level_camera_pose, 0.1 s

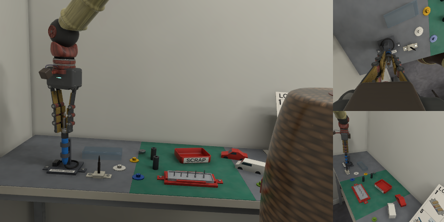R -297 250 828, 0 100 0, 97 0 -25, 20. Camera 1197, 2 21 98, 100 -7 0
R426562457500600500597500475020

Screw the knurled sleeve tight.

R426562457500600500571500430010
